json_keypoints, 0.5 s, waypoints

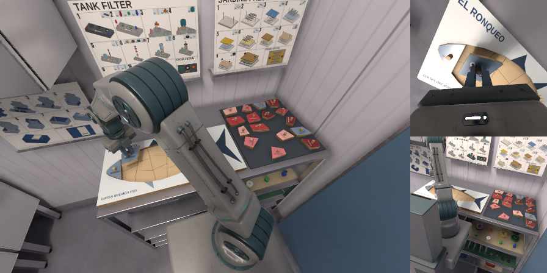R 476 323 80, -1 -1 -100, 66 -75 0, 12. Base. Head -17 49. Camera -1 128 640, 63 -19 -75, -29 -96 0
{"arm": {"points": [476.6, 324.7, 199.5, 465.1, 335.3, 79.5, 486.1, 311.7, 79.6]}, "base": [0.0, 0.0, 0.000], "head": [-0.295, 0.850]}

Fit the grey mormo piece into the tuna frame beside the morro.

{"arm": {"points": [479.0, 336.4, 186.7, 471.6, 343.6, 66.8, 485.3, 329.0, 66.7]}}
